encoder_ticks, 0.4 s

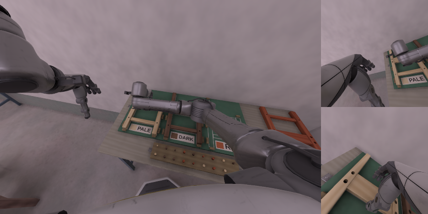R joints 54 17 -64 87 19 -95 94, 686 -3 54, -1 1 -100, 92 -39 -1, 71, tips 11 7 134, 25 94 136, 6 95 136, -11 94 132. L joints 67 66 -30 137 -106 107 -105, 447 191 341, 0 0 -100, -100 0 0, 104, tips 9 10 133, 25 -112 135, 6 -113 135, -11 -113 131. Torso joints 755. Base. Camera 132 -12 638, 63 -11 -77, -17 -98 0
2666,2240,1314,3036,2267,966,3113,71,11,7,134,25,94,136,6,95,136,-11,94,132,2806,2794,1706,3603,837,3261,852,104,9,10,133,25,-112,135,6,-113,135,-11,-113,131,755,0,0,2048

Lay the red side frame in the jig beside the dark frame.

2683,2244,1338,3102,2286,891,3114,80,11,3,134,24,100,136,6,99,135,-11,99,131,2806,2793,1706,3602,837,3261,852,104,9,10,133,25,-112,135,6,-113,135,-11,-113,131,755,0,0,2048
